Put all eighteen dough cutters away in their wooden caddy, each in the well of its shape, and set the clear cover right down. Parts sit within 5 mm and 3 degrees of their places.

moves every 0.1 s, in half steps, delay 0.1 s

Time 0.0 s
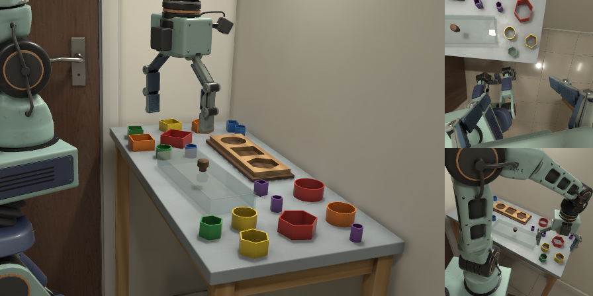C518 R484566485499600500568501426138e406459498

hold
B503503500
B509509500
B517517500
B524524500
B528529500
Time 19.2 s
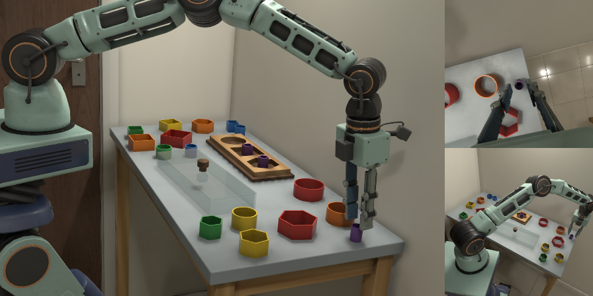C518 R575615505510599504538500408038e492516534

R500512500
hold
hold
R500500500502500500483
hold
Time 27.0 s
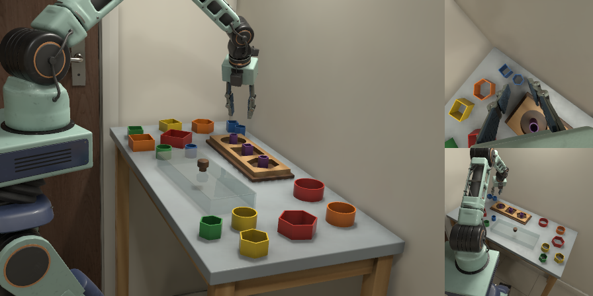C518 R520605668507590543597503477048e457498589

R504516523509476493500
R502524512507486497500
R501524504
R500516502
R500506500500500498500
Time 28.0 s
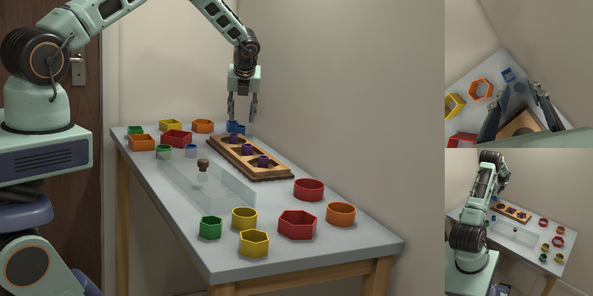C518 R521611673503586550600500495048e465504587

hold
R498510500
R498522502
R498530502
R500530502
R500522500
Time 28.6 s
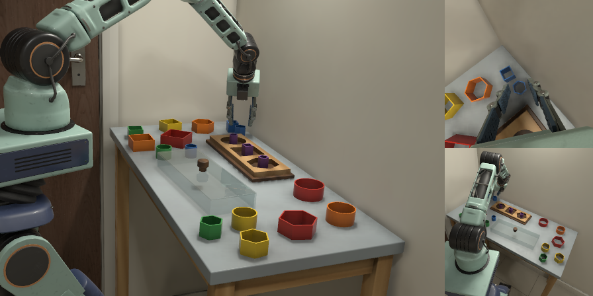C518 R521615673503587550600500495048e466506588

R500512500
hold
hold
R500500500500500500482
hold
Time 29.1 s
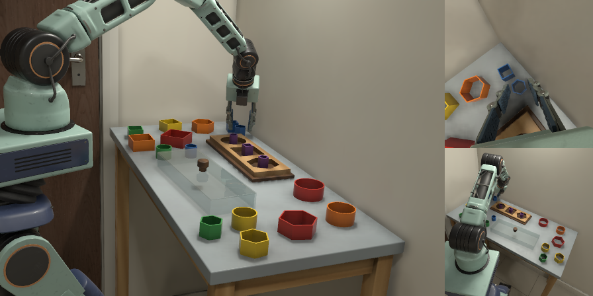C518 R521618673503586550600500495048e467508588

R500502500
hold
hold
hold
R500484500
R501464496e484478499
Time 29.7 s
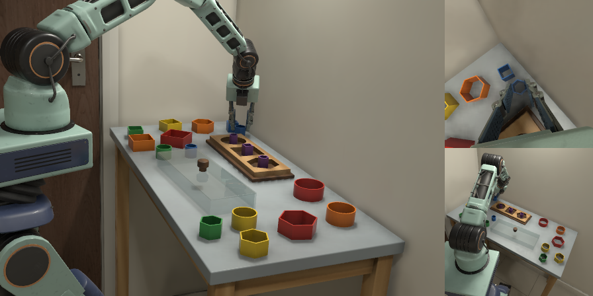C518 R521618673503586550600500495033e467508588

R502444484500504500500
R503440468500508502500
R509448441500512502500
R513464417498516500500
R515476405500520500500
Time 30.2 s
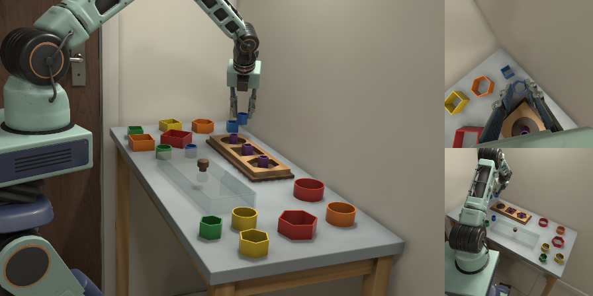C518 R522605666505586550599500489033e462497583

R513484403500522500500
R514490401498522502500
R515494403498522502500
R515496403498520502500
R516496401500520500500
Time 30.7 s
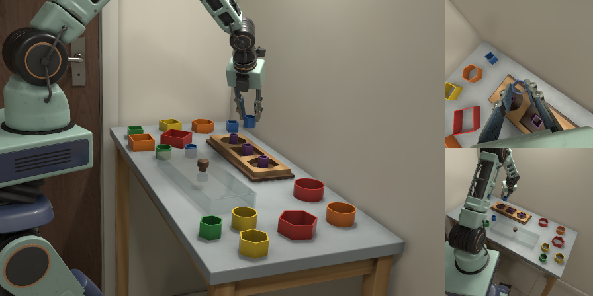C518 R526601639516586548595500469033e459484568

R515494403500522500500e488472458
R516494401498522500500e486474463
R513494403498520502500e486478461
R514496401500520502500e488482460
R514498413500520500500e491484464
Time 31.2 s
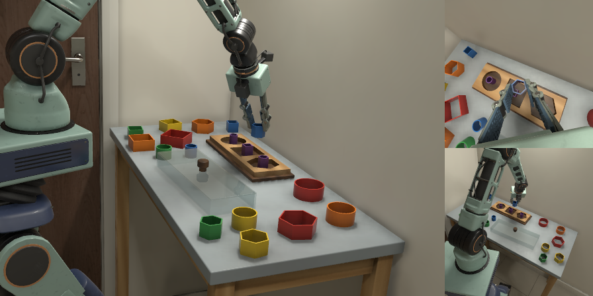C518 R530599612525586544587500451033e457476555

R512500427498516500500
R508512447498512500500
R505522466500508500500
R502524484
R501518494
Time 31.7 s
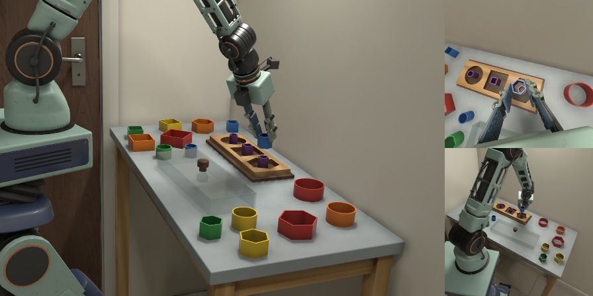C518 R533601595531586540580500439033e457474547

R500510498
R500504500
hold
hold
R498504502
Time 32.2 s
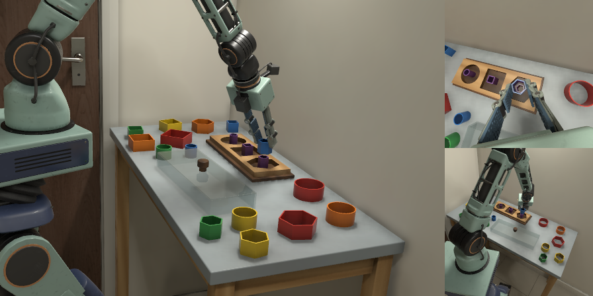C518 R533604594531586540579500439033e459476546

R498510502
R498520502
R500528500
R500534498
R500534498
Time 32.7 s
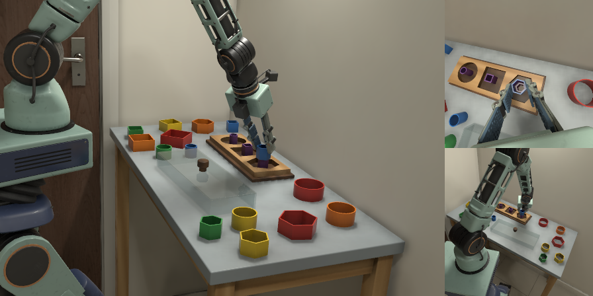C518 R532609594531586540579500439033e462478545

R500528500
R500520500
R500510500
R500506500500502500510
hold
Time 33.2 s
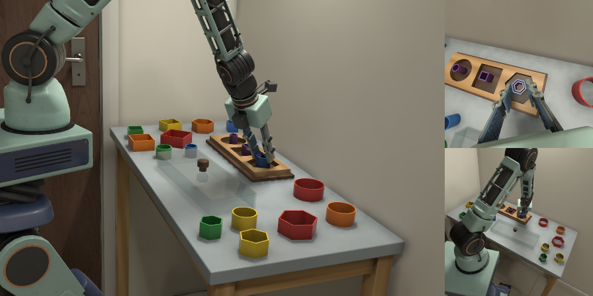C518 R532615594531586540579500439033e468482540

R500502500500500500500
hold
hold
hold
R500480500
R499462506
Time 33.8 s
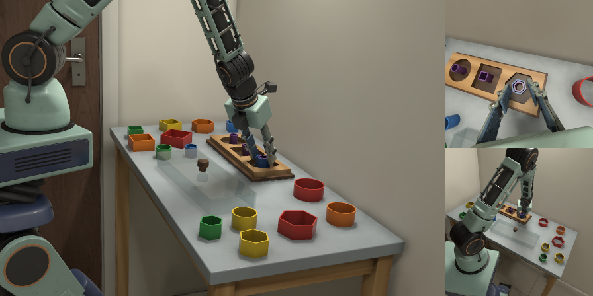C518 R532615594531586540579500439043e469482539

R493456529500506500500
R488466553500512500500
R484480578500518500500
R481492596500522500504
R479500606500522500500
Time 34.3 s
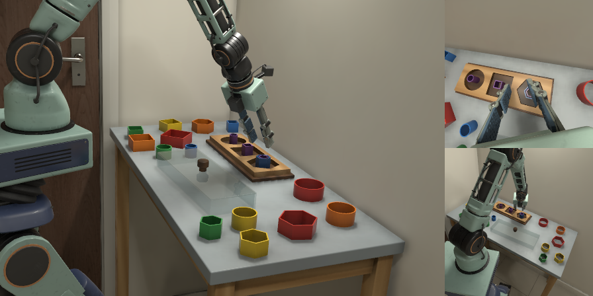C518 R530606605534586538574500433043e459477552

R478502604500522500500e441518620
R478500602500522500500e431524619
R478500602500522500500e423534615
R478500600500522500500e413546618
R478500604500522500500e405562617
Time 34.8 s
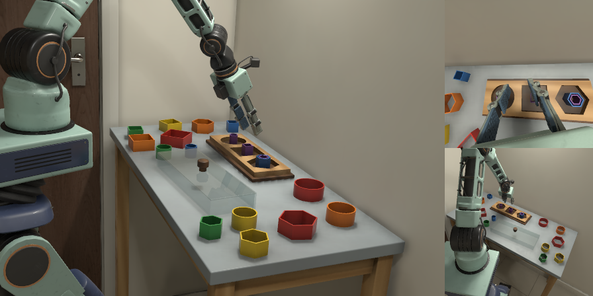C518 R525606632541587529558500419047e442482583

R477500608500524500500e404576606
R478500604500524498500
R478500602500524498500
R478500604500522500500
R480500604500522500500
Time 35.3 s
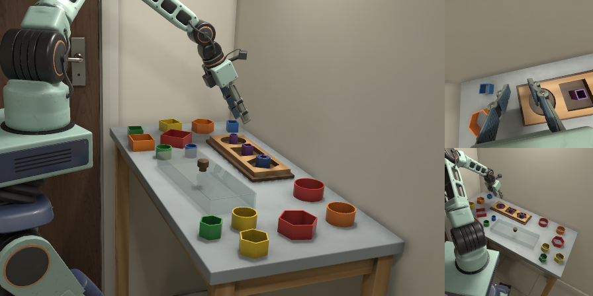C518 R519606660546587519539500408047e419503610

R480502600502522498500
R482510586502520498500
R485518569502516498500
R493524541502508500500
R497524518502502500500
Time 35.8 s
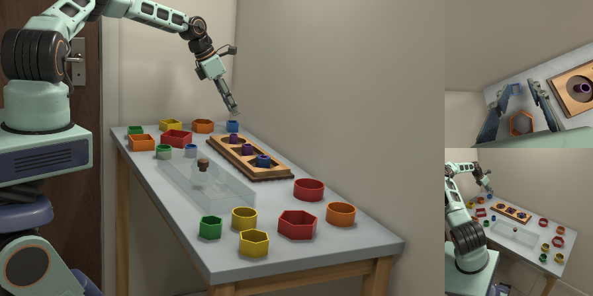C518 R513607685549587510521499402047e416527620

R501516504
R500506502
hold
R500500500
hold
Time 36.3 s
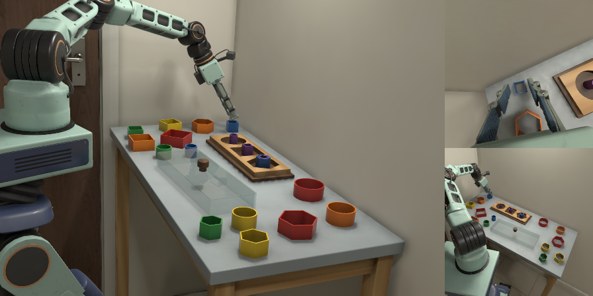C518 R513611687549587510520500402047e417530621

hold
R502510500
R502520498
R502526498
R500524500
R500520500
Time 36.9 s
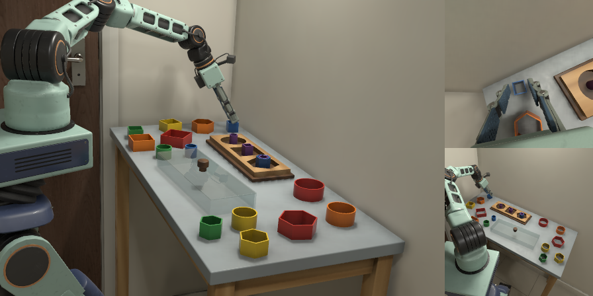C518 R513615687549587510520500402047e418532621

R500512500
hold
hold
R500500500500500500483
hold
hold
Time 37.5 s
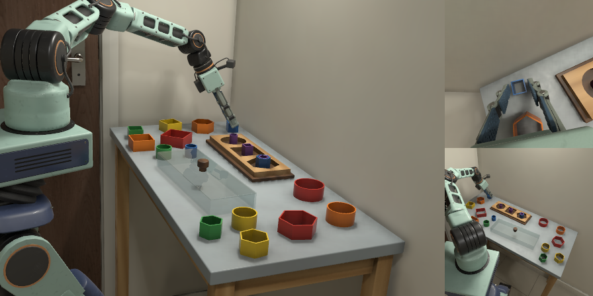C518 R513617687549587510520500402047e418534621

hold
hold
hold
R500484500
R501466496e494484499
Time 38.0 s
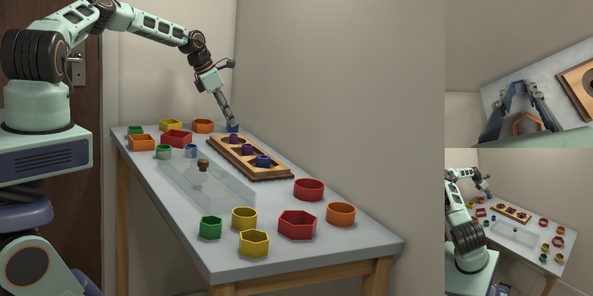C518 R513617687549587510520500402033e418534621

R503452478e483464493
R505454454500496500500e476442488
R509460431500494500500e475428482
R511470415500494500500
R510476408498494500500
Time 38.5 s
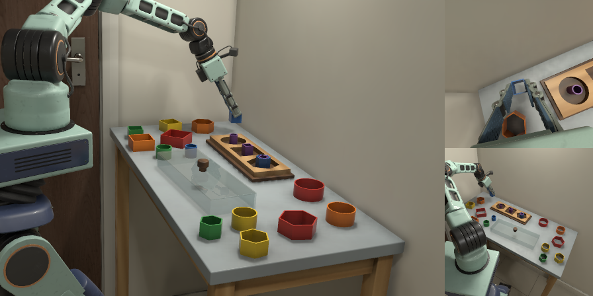C518 R515606675549586512523500403033e413521619

R511478407498494500500
R513482407498494500500
R515486403498494502500
R513490405498492502500
R513490405500492500500e530434448
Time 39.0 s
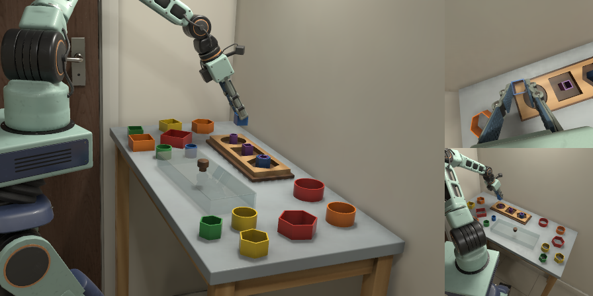C518 R518601649548587515530500405033e414500609

R513492405500494500500
R511494407498494502500
R511494415498494502500
R510498427500494500500
R506510446500496500500
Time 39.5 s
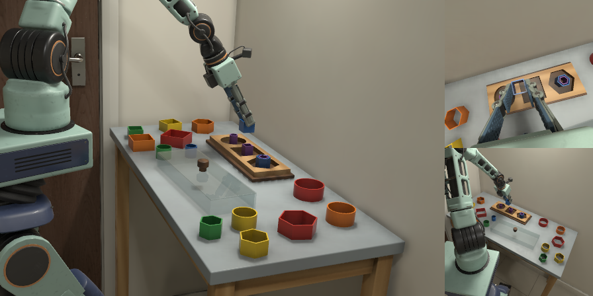C518 R522599625547586518537500407033e425483592

R505520466
R502522486498500502500
R501516496
R500510498
hold
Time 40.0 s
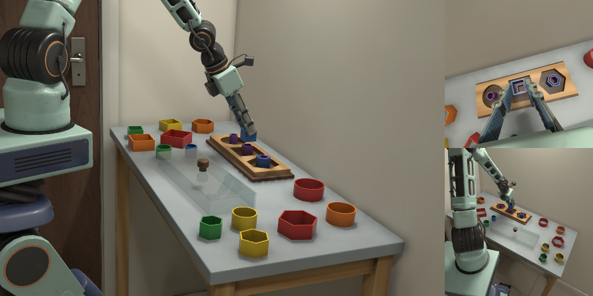C518 R522604618546587519538500407033e433479585

R500502500
hold
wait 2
R500504500
R500510500
R500520500
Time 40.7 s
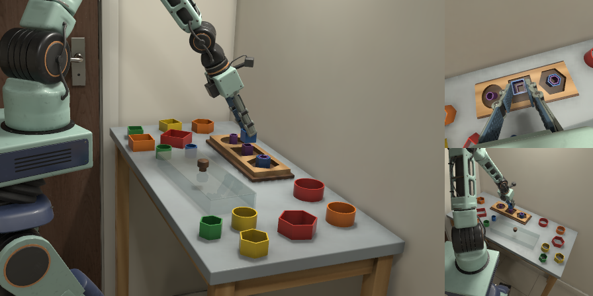C518 R522604618546587519538500407033e433480585

R498528502
R500532500
R500532500
R500526500
R500518500
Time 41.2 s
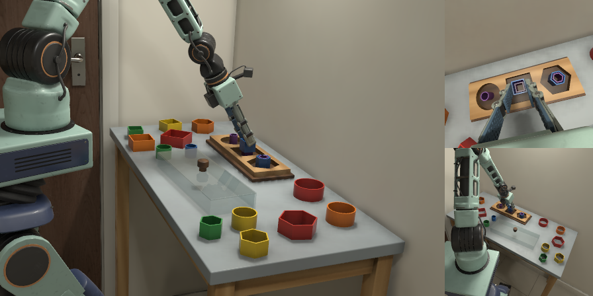C518 R522612618546587518538499407033e440482585

R500512500
R500506500500500500511
hold
R500500500
hold
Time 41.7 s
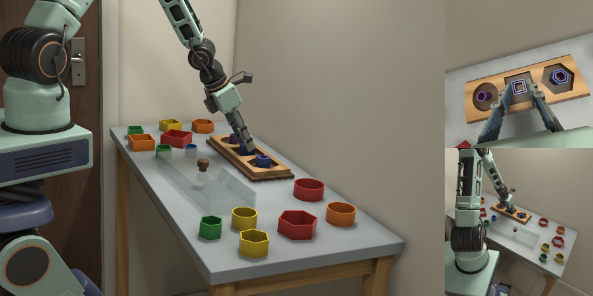C518 R522615618546587518538499407041e443483584

hold
hold
R498482500
R494464501500500502500
R471458502496498510500
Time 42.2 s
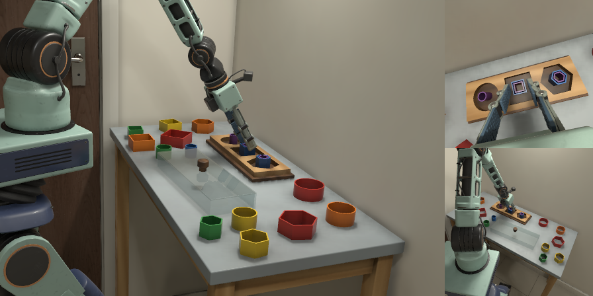C518 R522612618546587518538500407044e442483584

R447466502494500515500
R420478504490500523500
R400492503487500528504
R397500500487502530500
R399504500487502530500e453506515
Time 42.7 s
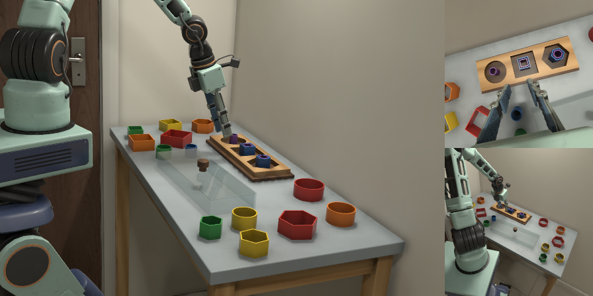C518 R503606619528595512538500408047e423480590

R413510500487500528500
R431520501490500523500
R460526500494500513500
R482526499497500506500
R496516501
